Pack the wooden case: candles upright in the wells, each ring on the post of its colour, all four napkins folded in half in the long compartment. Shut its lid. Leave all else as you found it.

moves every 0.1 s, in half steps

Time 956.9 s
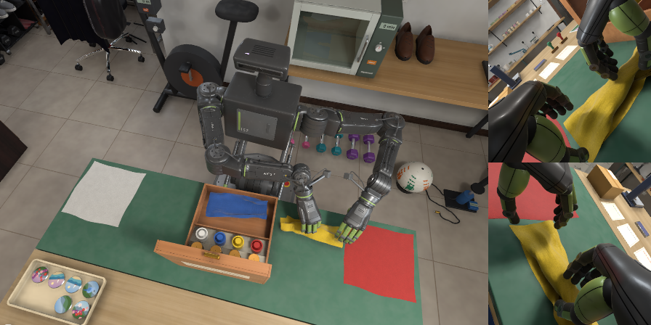C557 R569765353500600500538500408032t515523625i521570625m504570625r487570621l472573610e483717393 L599764344482596478558529576059t515491624i521417625m504417626r488416622l472414609e654726440

L498488499506506494500
R499498502 L500490500509506494500
L500490500508506495500
L498492499505504496500
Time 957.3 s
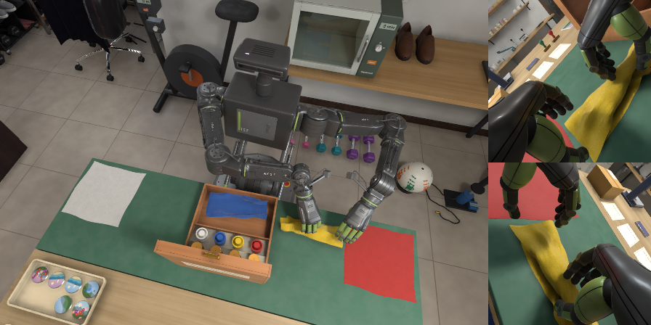C557 R569765353500600500538500408032t515523625i521570625m504570625r487570621l472573610e483717393 L599762344485597483563522574058t515490625i521417625m504417626r488416622l472414609e654725436

hold
hold
hold
R497498501
R495498501 L496498502 B500501500
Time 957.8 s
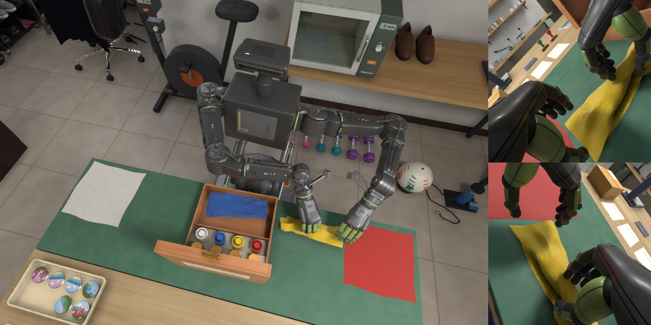C557 R569765354500600500538500408032t515523625i521570625m504570625r487570621l472573610e483717393 L599762344486598484564521574058t515490625i521417625m504417626r488416622l472414609e654725436

L493498503 B500502500
R492498502 L492498502 B500503500
R492498502 L490498501 B500504501
R487498502 L489498503 B500505501
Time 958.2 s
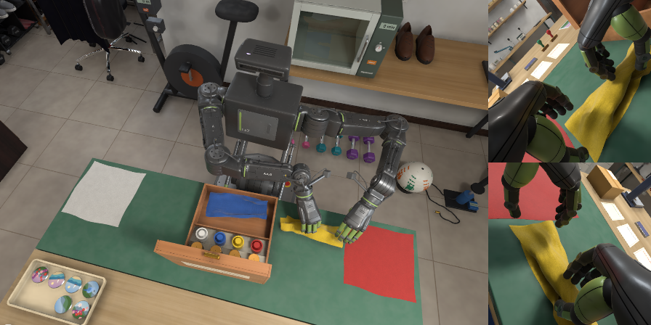C557 R569765353500600500538500408032t515523625i521570625m504570625r487570621l472573610e483717392 L599762344486598484564521574058t515490625i521417625m504417626r488416622l472414609e655725435

R486500503 L487498502 B499505501
R485500505 L485498502 B499506500
R482498506 L482498506 B499507500
R481498505 L481498505500502500500 B500508501
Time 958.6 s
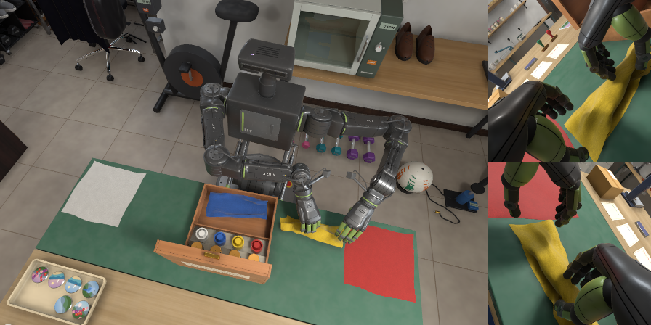C557 R569765354500600500538500408032t515523625i521570625m504570625r487570621l472573610e482717391 L599762344486598484564521574058t515490625i521417625m504417626r488416622l472414609e658724434

R481498505 L479498504 B500509501
R477498503 L476498504 B500510501
R476498504 L476498504 B499511501
R475498506 L476498504 B499511501
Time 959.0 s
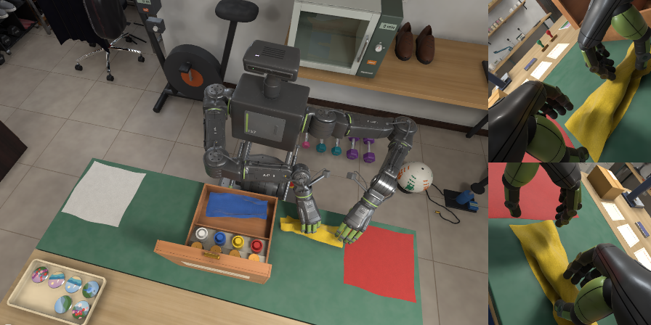C557 R569765353500600500539500408032t515523625i521570625m504570625r487570621l472573610e482718389 L599762344486598484564521574058t515490625i521417625m504417626r488416622l472414609e662724432

R474498508 L473498507e499502490 B499512501
R473498507500502500500 L471498506e499506490 B499513502
R471498506 L471498506 B499513502
R470498507 L471498506 B499514501
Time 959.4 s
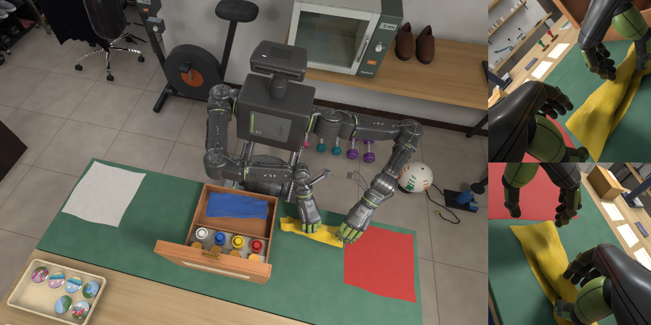C557 R569765354500600500538500408032t515523625i521570625m504570625r487570621l472573610e482717388 L599762344486598484563521574058t515490625i521417625m504417626r488416622l472414609e667724429

R467500508 L467500508 B499515501
R468498506 L467498508500502500500 B499515502
R467498508 L467498508 B499515502
R464498509 L463496508 B499516501
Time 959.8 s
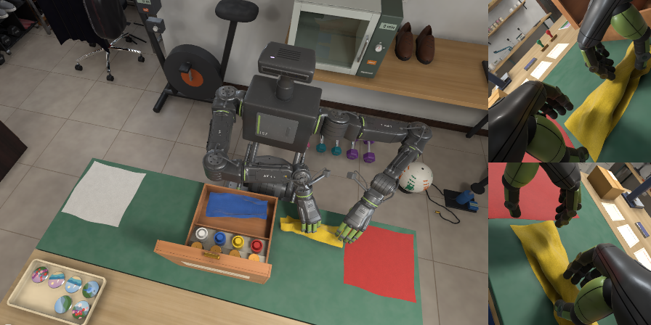C557 R569765354500600500539500408032t515523625i521570625m504570625r487570621l472573610e482718387 L599762344486598484564521574058t515490625i521417625m504417626r488416622l472414609e674723424

R464498509e472494504 L464498506 B499516501
R464498509501502498500e469496505 L464498506 B499516502
R464498509e466500505 L465498507 B499516502
R463498508e465498507 L462496509 B499517502
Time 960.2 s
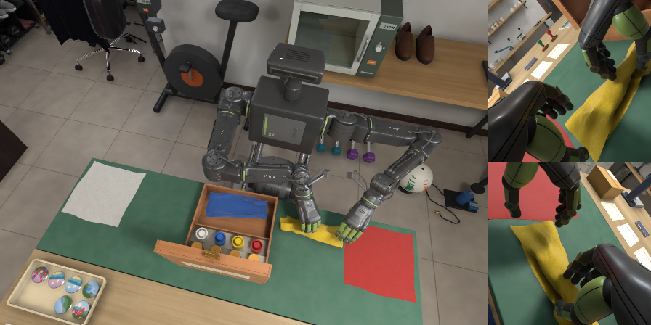C557 R569765354501600500538500408032t515523625i521570625m504570625r487570621l472573610e481717386 L599762344486598484563521574058t515490625i521417625m504417626r488416622l472414609e680721418

R463500508 L463500508500502500500 B499518502
R463500508 L463500508 B499518502
R463496508 L463498508 B499518502
R463498510500502500500 L463498508 B499517502
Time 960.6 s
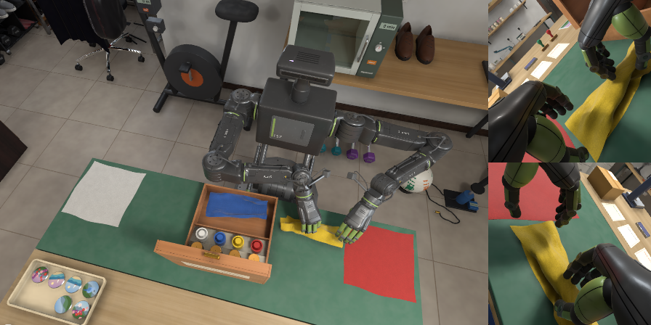C557 R569765353501600500539500408032t515523625i521570625m504570625r487570621l472573610e482718386 L599762344485598484564521574058t515490625i521417625m504417626r488416622l472414609e686720410

R462498509 L460496508 B499517502
R462498509 L460496508 B499517501
R462498509 L463498508 B499517501
R464498509 L464498509500502500500 B499517502
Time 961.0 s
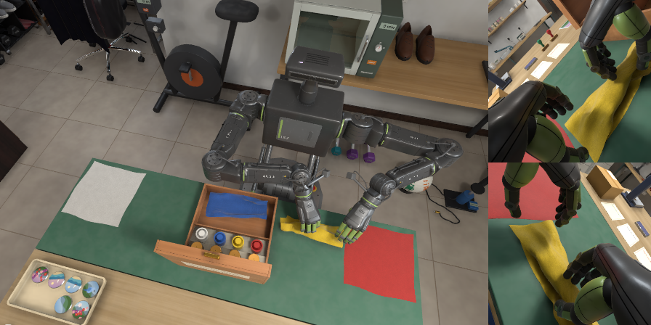C557 R569765353501600500538500408032t515523625i521570625m504570625r487570621l472573610e481718386 L599762344486598484564521574058t515490625i521417625m504417626r488416622l472414609e691718401

R464498509 L464498509 B499517502
R466498510 L464498509 B499517502
R464498509 L464498509 B499516502
R465498507500502500500e473494514 L465498507 B499516502
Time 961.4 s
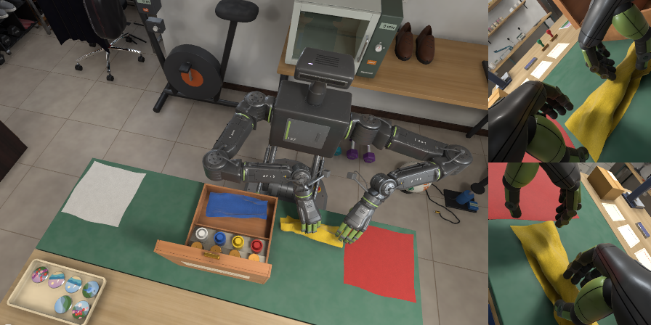C557 R569765353501600500539500408032t515523625i521570625m504570625r487570621l472573610e482719387 L599762344485598485564521574058t515490625i521417625m504417626r488416622l472414609e695717393

R466498510e475494515 L465498507 B499516501
R469498509e475498515 L468498506 B499515501
R469500509e473498517 L470498507500502500500 B499514502
R470498507e476496516 L470496507 B499514502
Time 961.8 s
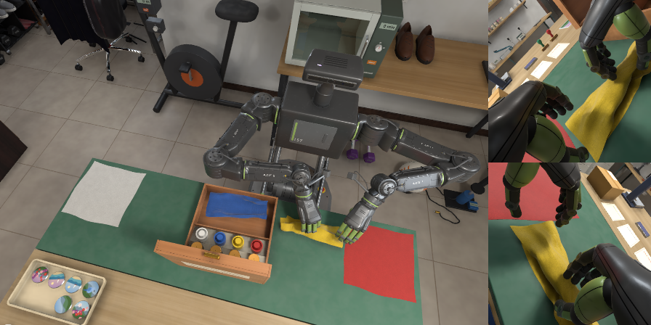C557 R569765354501600500539500408032t515523625i521570625m504570625r487570621l472573610e482718389 L599762344485598485564521574058t515490625i521417625m504417626r488416622l472414609e697716384

R470498507e479500515 L470498507 B499513501
R473498507 L473498507 B499513501
R474498508 L475498506 B500512501
R475498506500502500500 L475498506 B500511501
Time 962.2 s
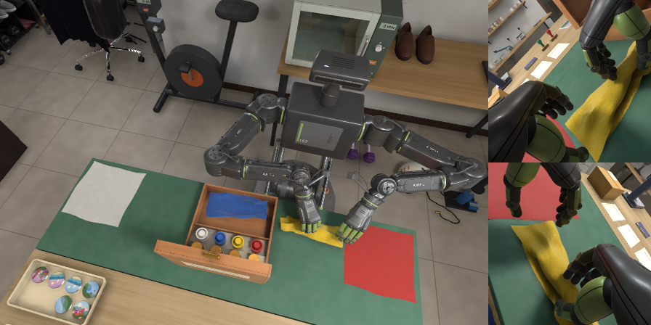C557 R569765353501600500539500408032t515523625i521570625m504570625r487570621l472573610e483718391 L599762344485598485564521574058t515490625i521417625m504417626r488416622l472414609e698715377

R478498505 L476498504e481492477 B499510501
R478498505 L478498505e482492480 B499510501
R481498507 L480496506e485492482 B499509501
R482498506 L482498506 B500508501
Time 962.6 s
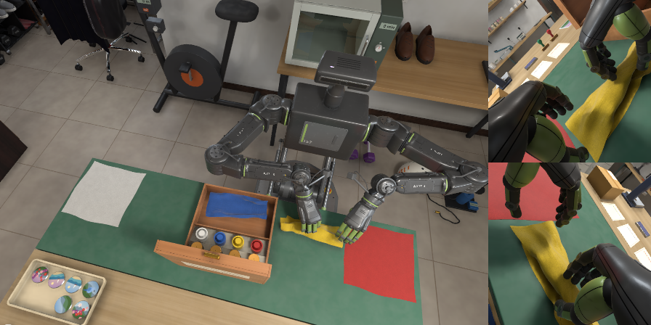C557 R569765353501600500538500408032t515523625i521570625m504570625r487570621l472573610e483718393 L599762344485598485563521574058t515490625i521417625m504417626r488416622l472414609e699713372

R482498506 L484498504 B500507501
R485498505 L484498504 B500507501
R488498504 L488498504498502499500 B499506501
R491498504 L491498504 B499505500
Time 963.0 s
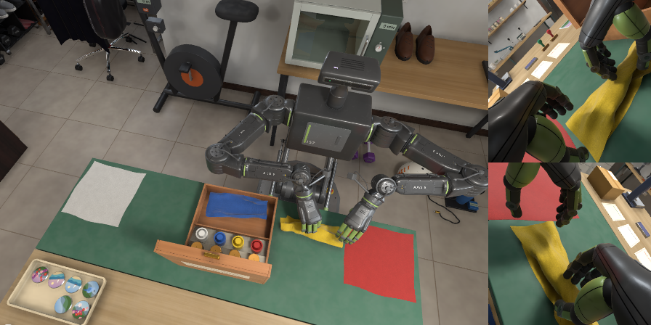C557 R569765353501600500539500408032t515523625i521570625m504570625r487570621l472573610e484718394 L600762343486598484564521574058t515490625i521417625m504417626r488416622l472414609e699713369

R492498505 L492498505 B500503500
R493498503 L493498503 B500502500
R495498501 L495498501 B500502501
R496498502 L496498502
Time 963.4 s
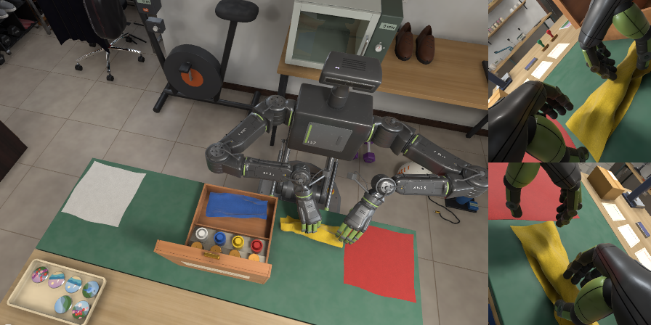C557 R569765353501600500539500408032t515523625i521570625m504570625r487570621l472573610e484718395 L599762343486598484564521574058t515490625i521417625m504417626r488416622l472414609e699713368

hold
hold
R503500502502504501500
R509502501503510502500
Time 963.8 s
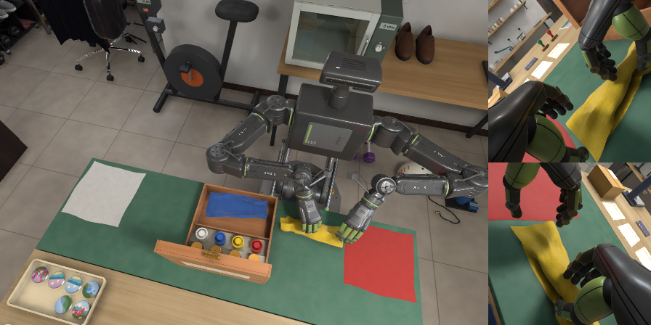C557 R570765353500600501537501407032t515523625i521570625m504570625r487570621l472573610e485718394 L599762344486598484564521574058t515490625i521417625m504417626r488416622l472414609e699713368

R512506500503514502500
R510508499503514502500
R507512500503510502500
R504516500503506502500
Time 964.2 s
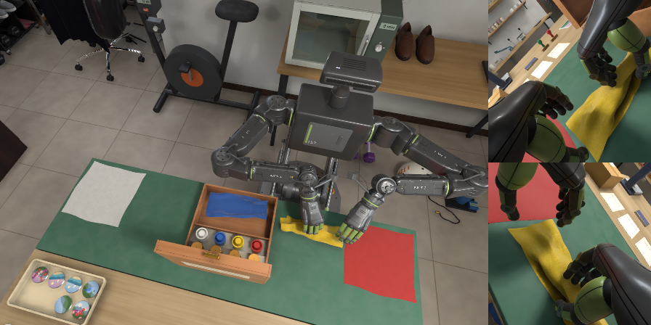C557 R572768353499600504529504404032t515523625i521570625m504570625r487570621l472573610e489719391 L600762344486598484564521574058t515490625i521417625m504417626r488416622l472414609e699713368

R500514500
R500510500
hold
hold
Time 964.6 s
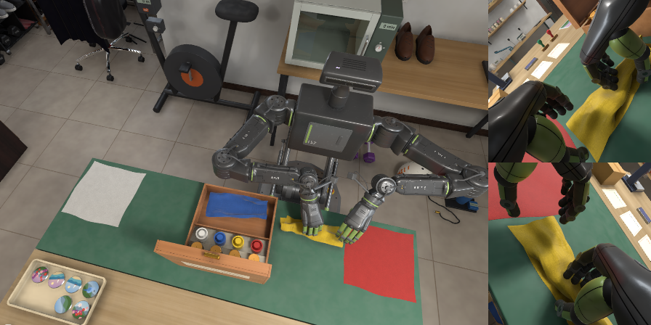C557 R572770353499600505528505404032t515523625i521570625m504570625r487570621l472573610e490720390 L600762344486598484564521574058t515490625i521417625m504417626r488416622l472414609e699713368

hold
hold
hold
R500498504
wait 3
R499500502498500499500t500506500i500495500m500496500r500496500l500495500
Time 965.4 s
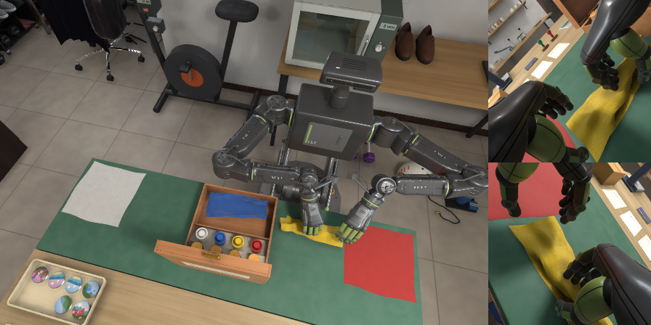C557 R572770353499600505528505404032t515523625i521570625m504570625r487570621l472573610e490720390 L600762344486598484564521574058t515490625i521417625m504417626r488416622l472414609e699713368

R499500502497500498500
R499502502497500498500t500506500i500495500m500496500r500496500l500495500
R500502500496500500500t500505500i500495500m500496500r500496500l501494500
R500500500496500500500t500504500i500495500m500496500r500496500l501494500
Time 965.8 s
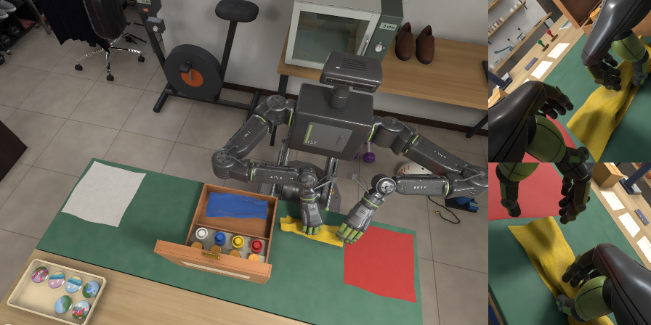C557 R573770353500600502528502404018t516531625i521563625m504564625r487565621l472565610e489721391 L600762344486598484564521574058t515490625i521417625m504417626r488416622l472414609e699713368

R500498500494500499500t499505500i500495500m500496500r500496500l500494500
R500498500t499505500i500495500m500496500r500496500l500494500
Rt500505500i500495500m500496500r500496500l500494500
R498498499t500505500i500495500m500496500r500496500l500494500
